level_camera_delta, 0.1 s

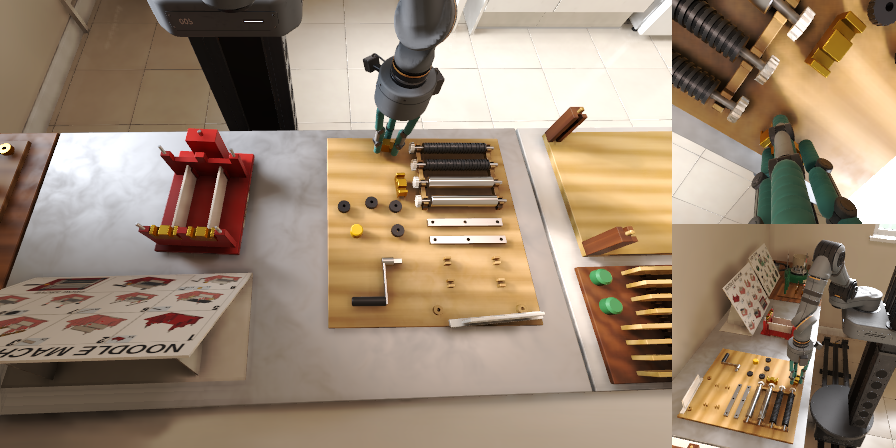R 129 598 437, -1 100 0, -15 0 -99, 29. Base. Camera 632, 2 93 38, 100 -2 0

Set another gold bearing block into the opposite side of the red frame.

R500481500500500500493 B500500500
